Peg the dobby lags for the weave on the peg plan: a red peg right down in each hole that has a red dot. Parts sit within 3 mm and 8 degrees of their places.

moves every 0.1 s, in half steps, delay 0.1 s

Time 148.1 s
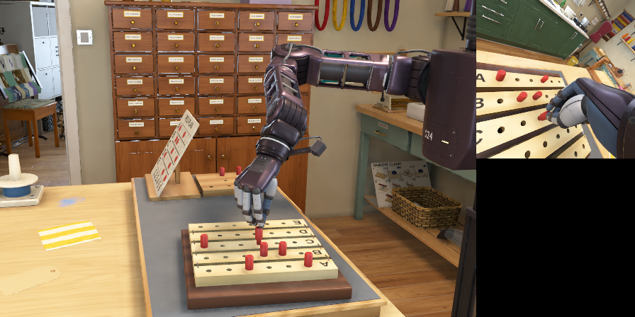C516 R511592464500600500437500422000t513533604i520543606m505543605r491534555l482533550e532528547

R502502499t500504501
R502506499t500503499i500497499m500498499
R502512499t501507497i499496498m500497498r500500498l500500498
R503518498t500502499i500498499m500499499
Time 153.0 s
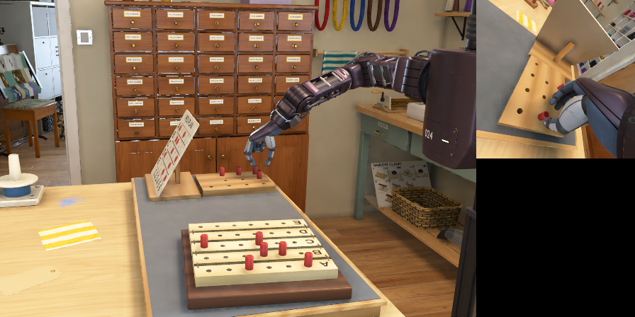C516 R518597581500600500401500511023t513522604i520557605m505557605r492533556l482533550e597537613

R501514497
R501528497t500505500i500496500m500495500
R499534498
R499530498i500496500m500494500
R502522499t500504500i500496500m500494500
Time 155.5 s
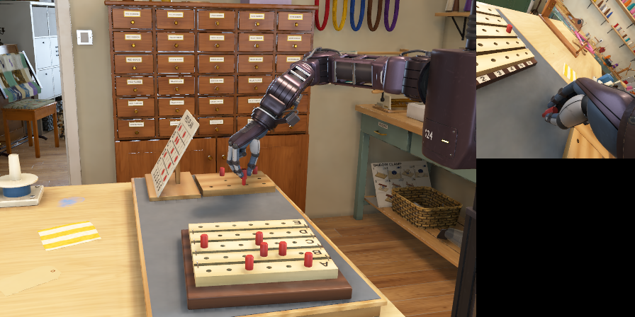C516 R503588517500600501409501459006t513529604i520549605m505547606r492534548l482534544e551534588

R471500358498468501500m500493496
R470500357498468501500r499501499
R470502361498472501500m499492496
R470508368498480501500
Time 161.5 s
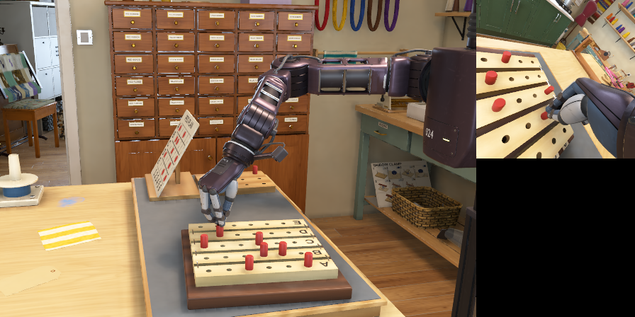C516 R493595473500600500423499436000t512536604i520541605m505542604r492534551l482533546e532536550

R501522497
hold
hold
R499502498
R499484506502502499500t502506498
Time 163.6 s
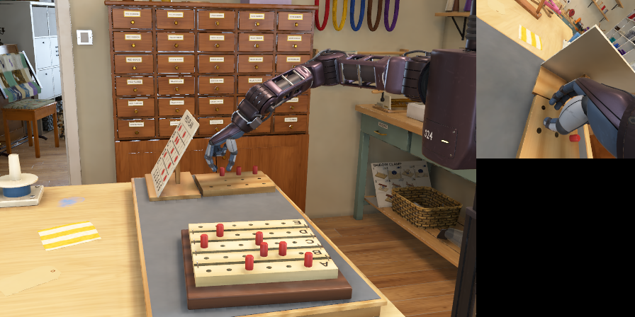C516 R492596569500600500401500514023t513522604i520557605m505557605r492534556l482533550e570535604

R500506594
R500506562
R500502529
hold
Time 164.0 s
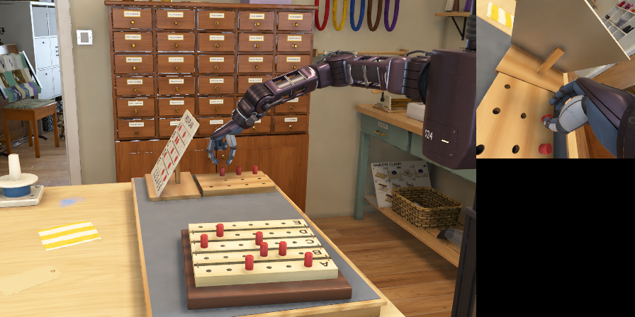C516 R492598586500600500402500519023t513522604i520557605m505557605r492534556l482533550e575536607

hold
hold
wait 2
R499500496
hold
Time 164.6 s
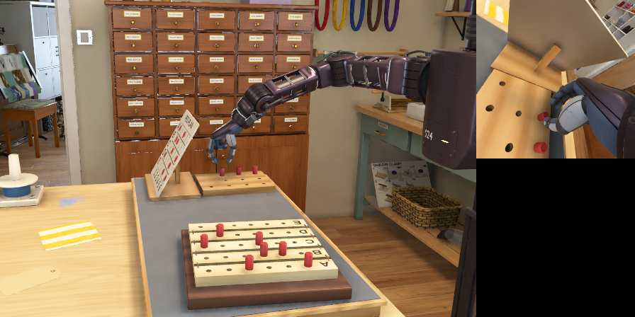C516 R492598587500600500402500519023t513522604i520557605m505557605r492534556l482533550e575536607

hold
hold
R504512499
R506524498t500504500i500495500m500494500
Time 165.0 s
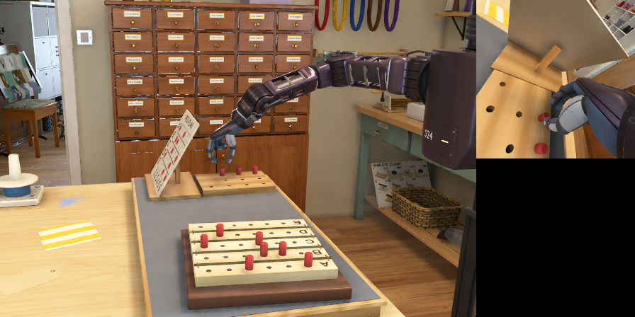C516 R492599587500600500402500519022t513522604i520557605m505557605r492534556l482533550e575536607

R504530499
R502528499i500495500m500494500
R502522499t499503501i500495500m500494500
R503512498t499503501i500495500m500494500
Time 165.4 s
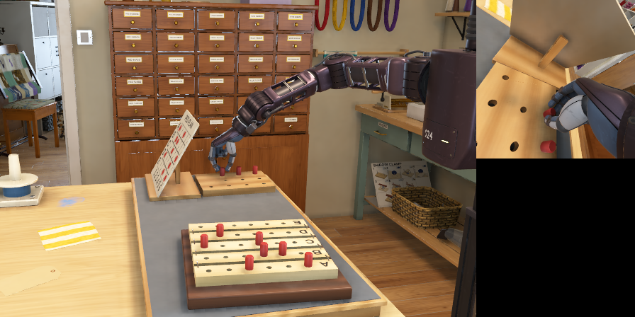C516 R492605587500600500402500519011t513526605i520550605m505548606r492534556l482533550e574537606

R501504497t500504500i500495500m500494500
Rt500503500i500496500m500499500
Rt501506498i499498499m500497498r500500499
Rt501511496i498496498m499495497r500500498l501501498
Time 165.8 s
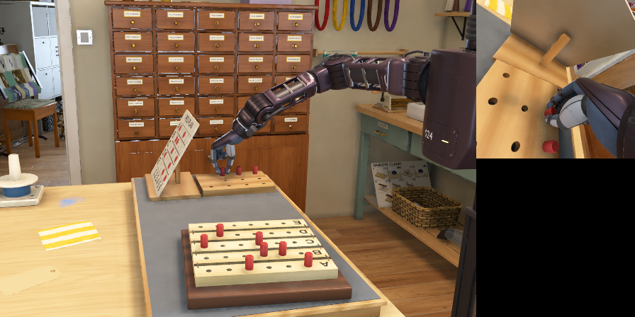C516 R492605587500600500402500519008t512527605i521548606m505547606r492534555l482533550e574537606

Rt502514495i498495497m499493496r500500497
R502490496500494500500t501509497i499496498m500495497l501500498
R502472496500484500500i499495498r500500498l500500498
R506450487500474500500t500507498r500500498l500500498
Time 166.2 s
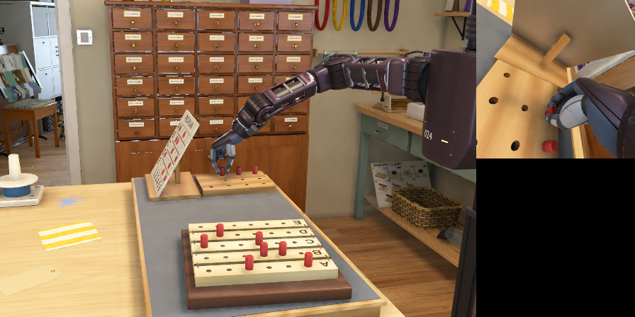C516 R492603587500600500401500515006t513529604i520549605m505547605r492534553l482533547e575537607

R511428466500470500500r500500498l500500498
R521426433500468500500
R531444402500468500500t500508497i499494498r500500498l500501498
R539466381499468498500t500510497r500500498
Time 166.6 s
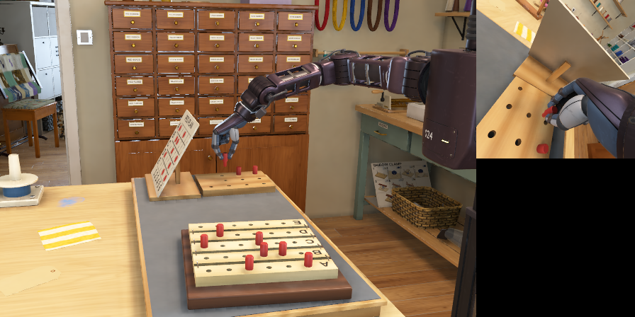C516 R496590575499600500400499493006t513529604i520549605m506546605r492534550l482534545e578535608

R540482373499470498500t501511497i499493498m499495498r500500498l500501498
R541494370500470500500m499494498r500501498
R540498368500470500500
R541500367500468500500l500501499
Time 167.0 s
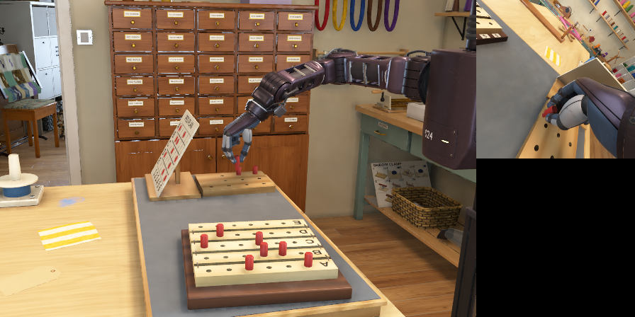C516 R505588546500600500405500470005t513529604i521549605m505545605r492535548l482535543e572534605

R541500370499470498500r499501499
R542500371499470498500
R543500369499470498500
R541500370500468500500
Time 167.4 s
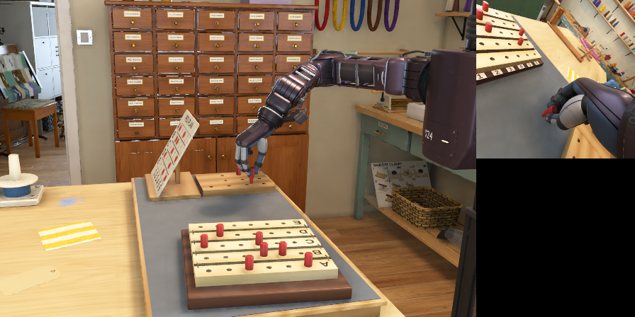C516 R513588521500600500413500450005t513529604i521549605m505545605r491535547l482535543e559535596

R541500370500468500500
R541500370500468500500t500509497m500497498r500501500
R543502369499470498500t500507498i498494498
R540504375498470501500
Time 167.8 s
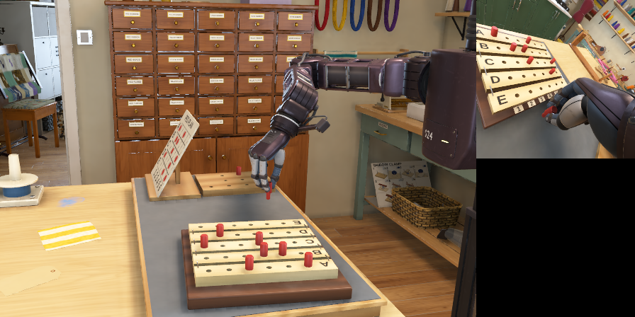C516 R521588495501600500426501433006t512529604i520549605m505545605r491536547l482535543e544537580

R538510384498470501500m500497499
R530516408500470500500t500508498
R521522438500470500500e474458446
R512520468498476501500t501509497e486456471
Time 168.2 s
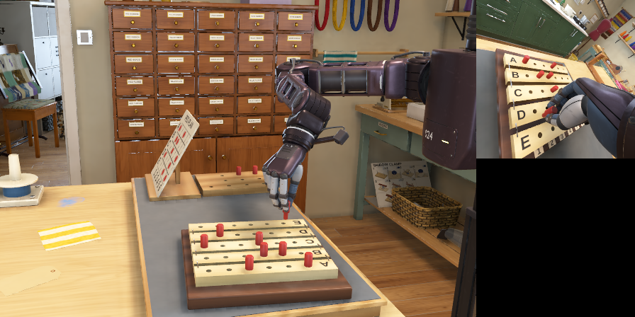C516 R526591479500600501440501420006t512529605i520549605m505545605r491536547l482535543e536537564

R505508489498486501500e496476491
Rt500508498e501498502
R502498499
hold
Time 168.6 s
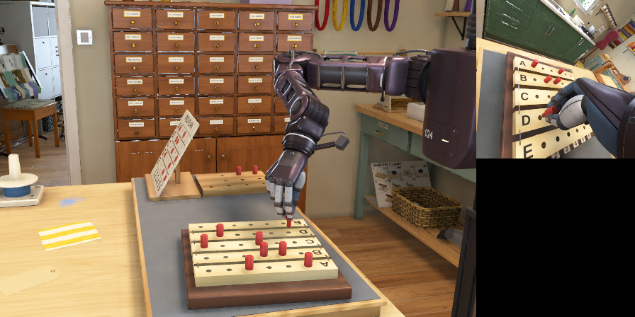C516 R526593478500600500445500417006t512529605i520549605m505545605r491536547l482535543e535533563

R503502498
R503508501
R501516502
R501518502
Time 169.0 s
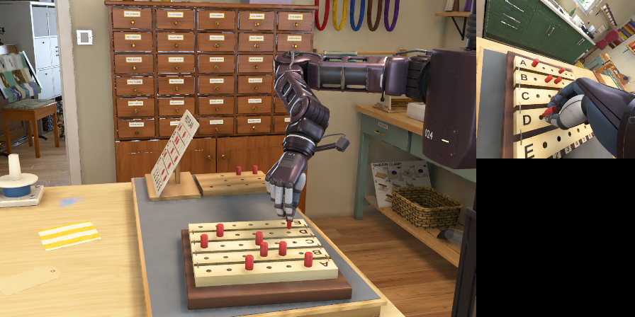C516 R527594478500600500445500417006t512529605i520549605m505545605r491536547l482535543e535534563

R502518499
R502516499
R503514498
R502510499t501509497
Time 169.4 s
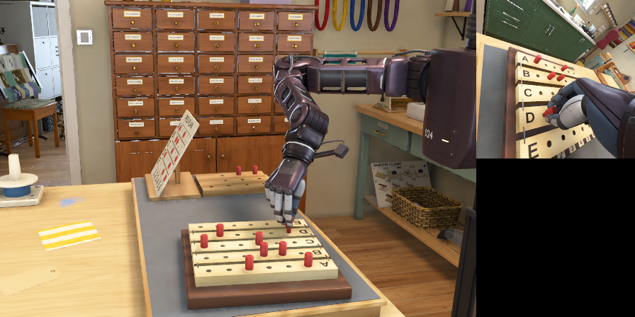C516 R527597478500600500445500417006t512529605i520549605m505545605r491536547l482535543e536537563

Rt501510496i499493497m500497498
Rt501512496m500496498
Ri498493497
hold
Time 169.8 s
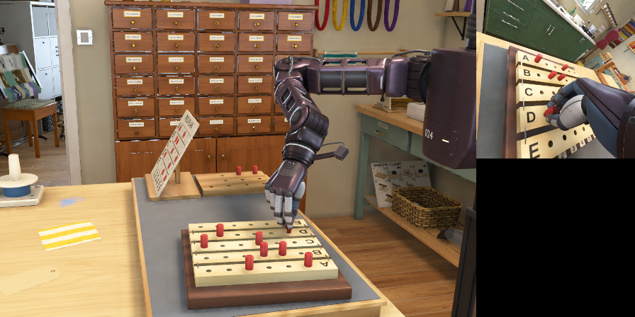C516 R527598478500600500445500417005t512529604i520548605m505545605r491536547l482535543e536537563

R502502499t501506498i499496499m500498499
R502498499t500499500i501500500m500499500
R502492499t500498500i501502500m500502500
R502484499t500496500i500504500m500504500
R502476496m500504500
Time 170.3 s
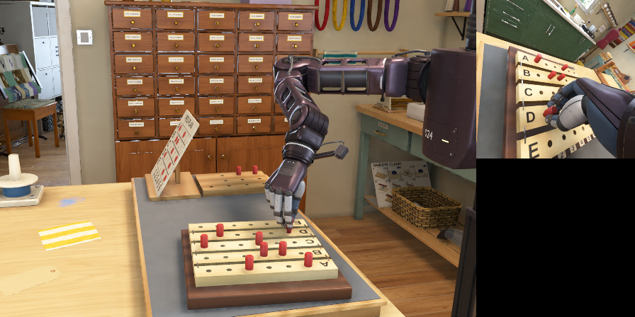C516 R526596478500600500445500417010t512527604i521551605m505547605r491536547l482535543e536536563

R504474495t500499500m500504500
R506480494m500504500r500500503l500500502
R505488497t501500500r500498505l500498504
R503496498m500502500r500499503l501498505
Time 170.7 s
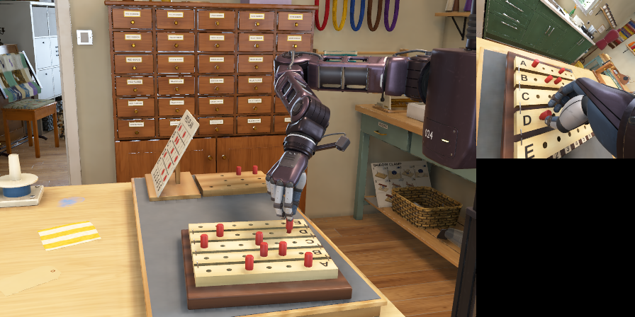C516 R527593477500600500445500417015t512525604i521553605m505552605r491535550l481535545e535533563

Rr500499504l500499503
Rt500505500i499495500m500495500r500499504l501499504
Rm500495500r500499504
R502498499i500495500m500495500
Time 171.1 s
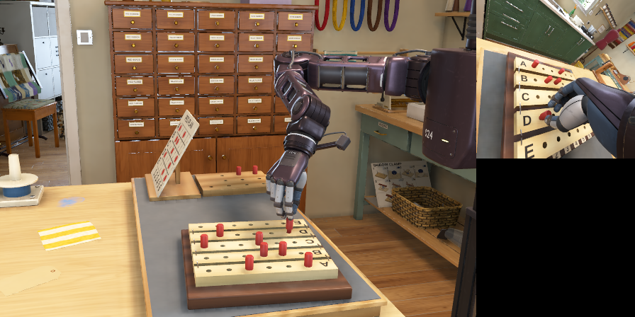C516 R527593477500600500445500417007t512529604i520549605m505549605r492534555l482533550e535533563

Rt500504500i500495500m500495500
Rt500504500i500495500m500495500
Rt500504500i500495500m500495500
Rt500504500
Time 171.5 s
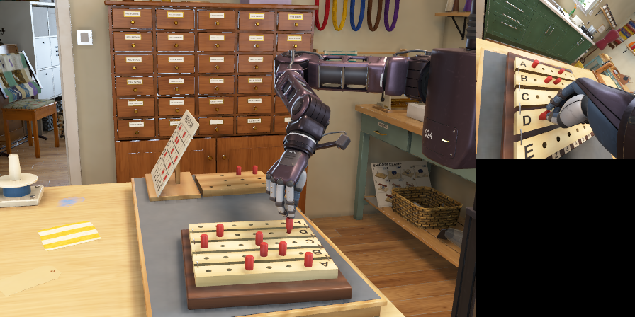C516 R527592478500600500445500417000t512533604i520544606m505543605r492534556l482533550e535533563

Rt500501500m500499500
R502502496t501506498i499496498m500497498r500500499l500500499
R502506496t501511496i498494497m500494497r500500497l500500498
R502512499t501512496i498494498
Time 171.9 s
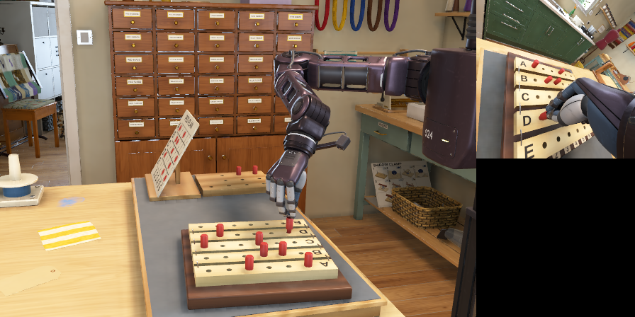C516 R527593477500600500445500417000t513535604i520541605m505542605r492534554l482533549e535534563

R500516500t500503499i499498500m500498500r500500498l501500498
R500522500t501506498i499496499m499497499r500500498l501500498
R500524500r500500498
R502524499l500500498
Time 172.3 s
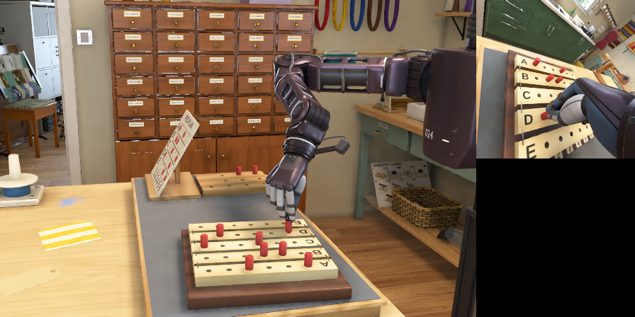C516 R527595477500600500445499417000t513535604i520541605m505540604r492534552l483533547e535536563

R502520499r500501499l500501499
R499522498r500501499
Rl500501499
hold
hold
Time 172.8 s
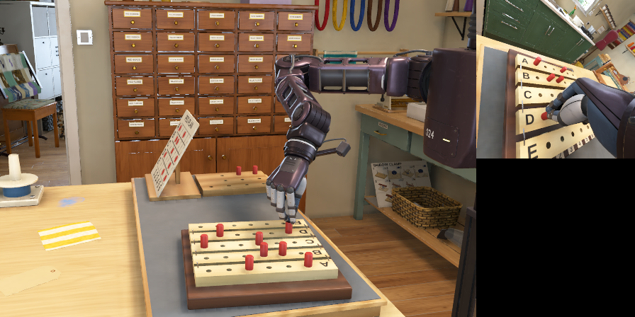C516 R527596477499600499445499417000t512535604i520541605m504539604r492534550l482534545e535536563

R500504500501512497500
R499488506501524497500m500499500
R492468532502532499500t501502499i500502500m501503501r500500501l500500501
R487454567500532500500t500493500i501510501m501511501r500500503l500499503
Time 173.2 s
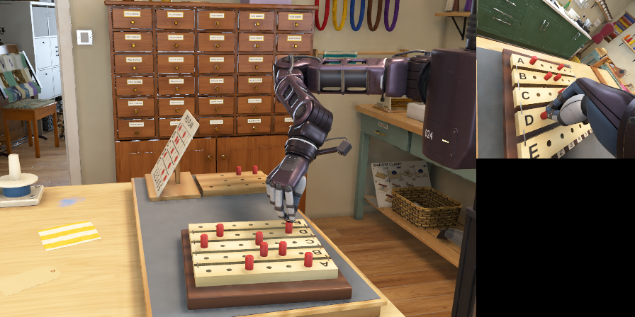C516 R526593480500600500434500425000t513535604i520541605m505541605r492534550l482534545e536535564

R483460600500532500500t500487500i501515501m501515500r500500503l500500503
R479478620500530500500i500513500m500513500r500501503
R475492629500530500500i499509499r500500502l500500501
R475498629500530500500l500500501e580496598
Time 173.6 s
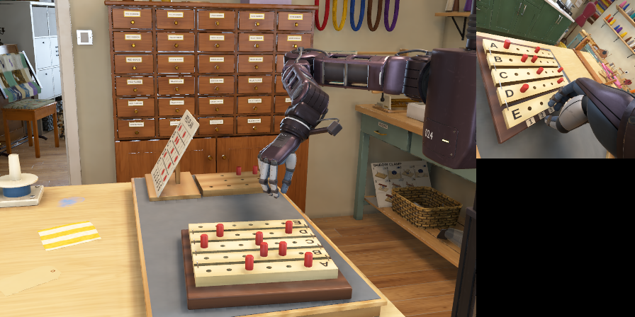C516 R522588502500600499420500440020t513523604i520555606m505556605r492535554l482534548e546533583

R475500629503532501500e582496587
R476498626503532501500r500499501l500500501e584498576
R476498626503530501500
R475500629500530500500l501499501
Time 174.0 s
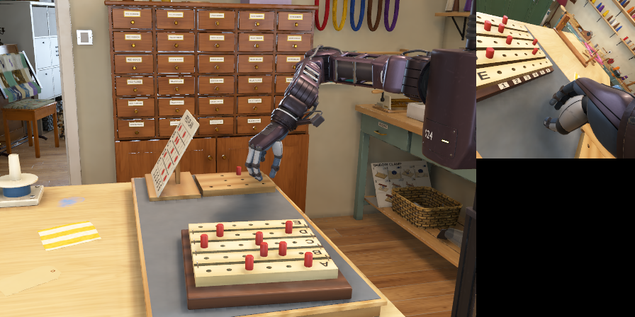C516 R516588528500600500409500459022t513522604i519557605m505557605r492534555l482534550e564532600

R474500628500530500500
R472500629500532500500
R472500629502532499500
R475502629503532501500
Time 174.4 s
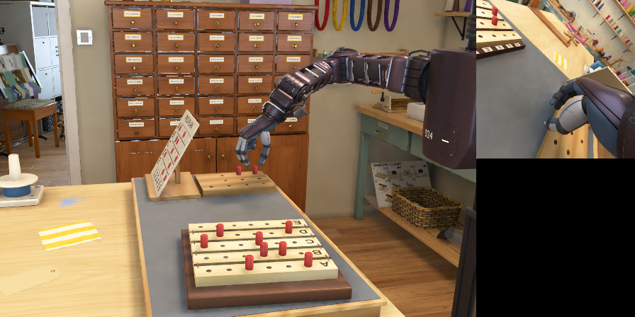C516 R510588558501600499402501482022t513522604i519557605m505557605r492533556l482533550e580534609

R476506626503530501500
R475512625501530502500
R477524614500530500500
R480536600500532500500
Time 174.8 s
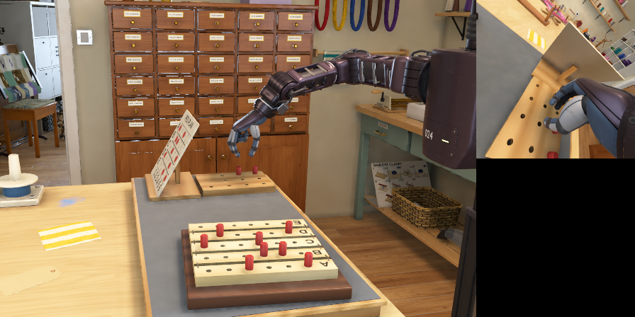C516 R506590580500600499400500500022t513522604i519557605m505557605r492533556l482533550e588535611

R487542564503532501500
R494538530503530501500
R497522507501518502500
hold
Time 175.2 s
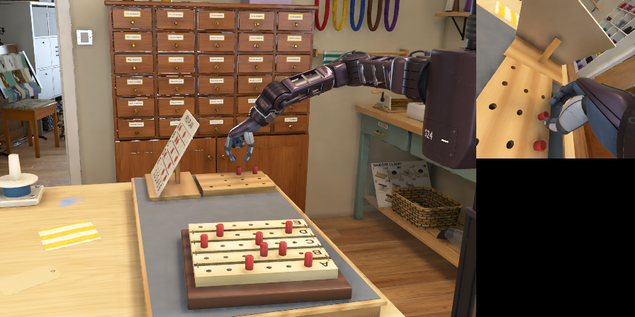C516 R504598589500600500402500520022t513522604i519557605m505557605r492533556l482533550e587536611

R501500497
hold
hold
R501512497
R501526497t500504500i500496500m500496500
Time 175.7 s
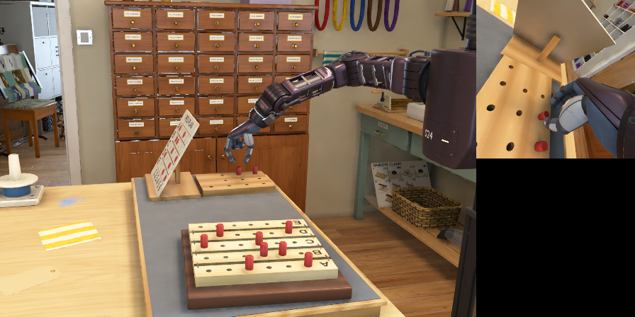C516 R504598589500600500402500520022t513522604i519557605m505557605r492533556l482533550e587536611

R502532499
R502528499t500504500i500496500m500495500
R502522499t500503500i500496500m500495500
R501512497t500503500i500496500m500495500
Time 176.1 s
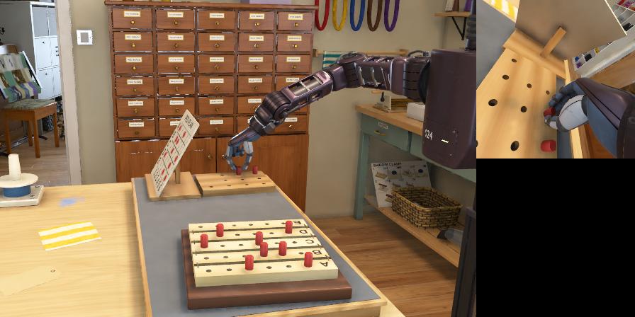C516 R504604589500600500402500519013t513527604i520552605m505551605r492533556l482533550e585537611

R501506497t500503500i500495500m500495500
Rt500503500i500495500m500497500
Rt500499500i500498500m500499500
Rt500504499i500499499m500498499r500500499l500500499
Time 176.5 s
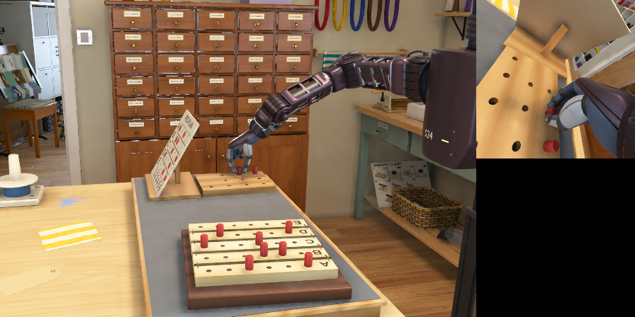C516 R504605589500600500402500520009t513527605i520549606m505548606r492533556l482533550e585537610

Rt501509497i499497498m500496498r500500498l500500498
R501490497t501511497r500500497
R501470497i499495499m500495498l501500498
R498446482500496500500r500500498l501500498
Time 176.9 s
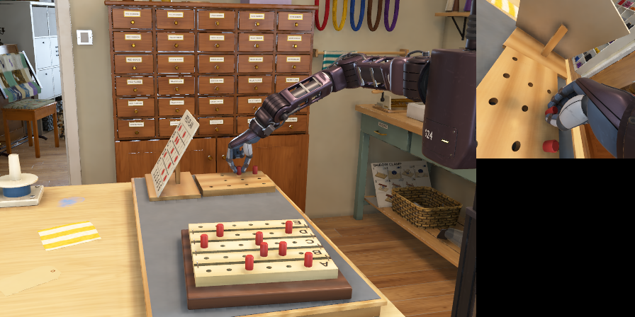C516 R504603589500600500402500519007t513529604i520549605m505548605r492533553l482533548e586537611

R493426457500488500500i499494498r500500498
R486428421502478499500t500507498i499495498r500500498l500500498
R478446387502472499500i499496498r500500498l500500498
R474470366499470498500m499496498r500500498
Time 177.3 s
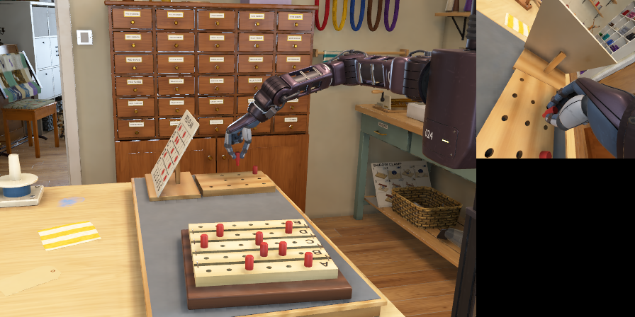C516 R501590576500600501400500507007t513529604i520549605m506548605r492533551l483533546e581535609

R472486360499470498500r500501498l500501498
R474494359500470500500
R474498359500470500500
R474500359498468501500
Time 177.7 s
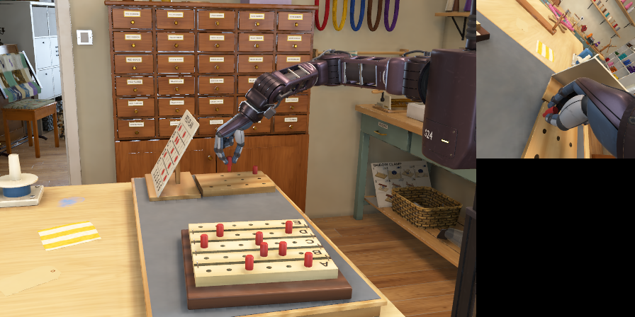C516 R496588548501600501401501486007t513529604i520549605m505547605r492534549l482534544e564535600

R473500357498468501500t501507498r499501499l500501499
R474500359500470500500
R475500361500470500500t501509497i499495498m500496498
R474500359498470501500t501508498i499495499r500501499
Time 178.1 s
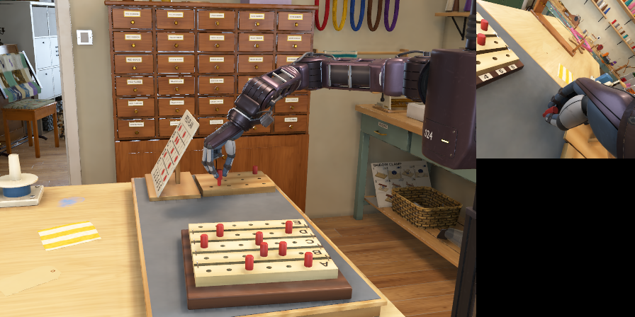C516 R490588520501600501406501465007t513529604i520549605m505547605r491535548l482535543e548537585

R474500359498470501500t501509497
R476504362498474501500t501510497i499494498m500495498r500501499
R480510372500480500500
R485516397
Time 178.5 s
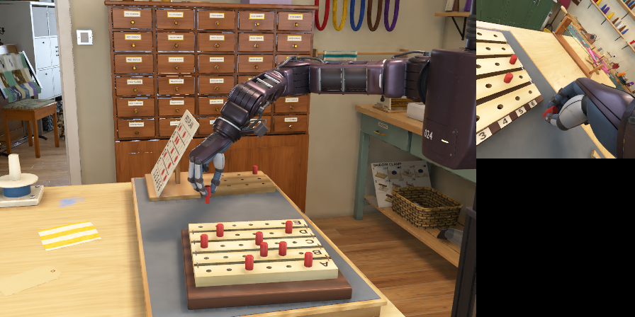C516 R485590492501600500414501449006t513529604i520549605m505547605r492536547l482535543e536538564

R488522431499496503500e475464430
R495520463
hold
R503502498t500509497m500496498
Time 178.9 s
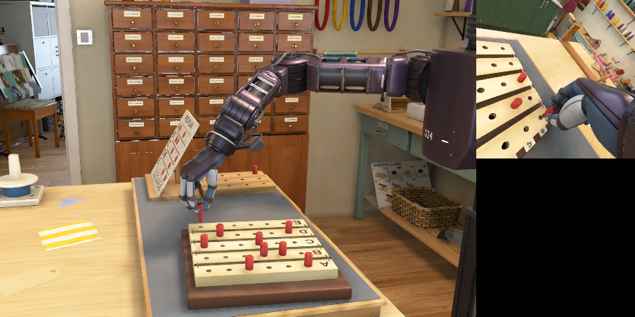C516 R483593483500600500415500447006t513529604i520549605m505547605r491536547l482535543e533534554

Rt500507498i499496499m500497499
hold
hold
Ri499495498
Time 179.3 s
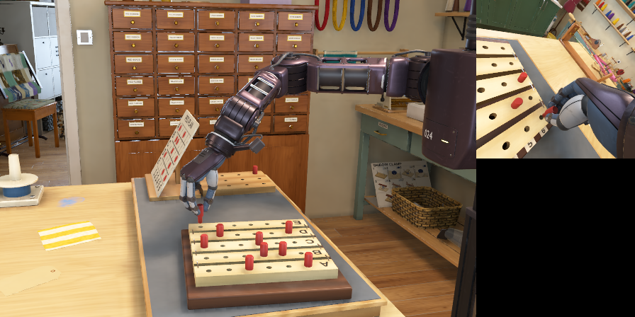C516 R483593483500600500415500447007t513529604i520549606m505547605r491536547l482535543e533534554

hold
hold
hold
R503504501
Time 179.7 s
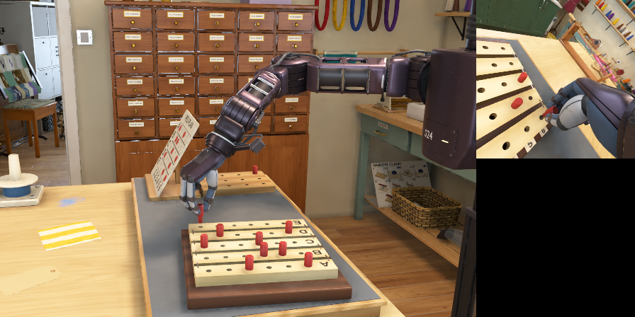C516 R483593483500600500415500447006t513529604i520549605m505547605r491536547l482535543e533534554

R504512502
R504516502
R503516501
R502516499
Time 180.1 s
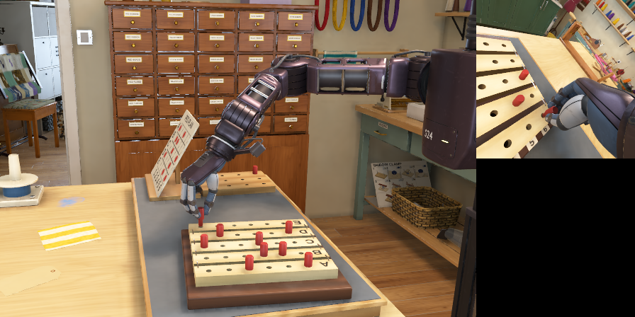C516 R483596484500600500415500447006t513529604i520549605m505547605r491536547l482535543e533536555

R503514498
R503512498
Rt500509497i499494498
R502504499t501510497m500496498
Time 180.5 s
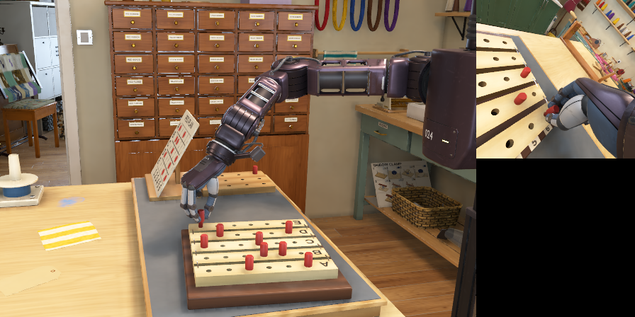C516 R483598484500600500415500447006t512529604i520549605m505547605r491536547l482535543e533537554

Rt501511496i499493498
hold
R502502499t500505498i499497499m500498499
R502498499t500499500i499500500m500499500
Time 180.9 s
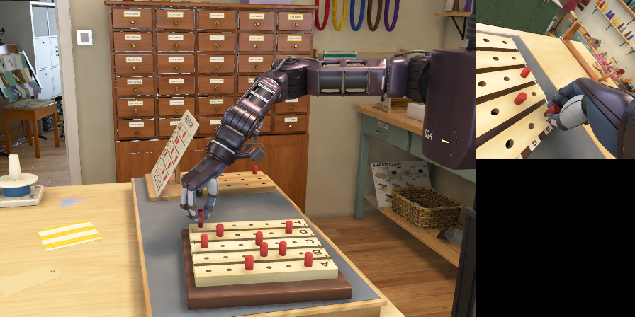C516 R483598484500600500415500447006t512529604i520549605m505547605r491536547l482535543e533537554

R502490499t500498500i500502500m500502500
R502480499t500497500i500503500m500504500
R503472498
R504468495t500498500
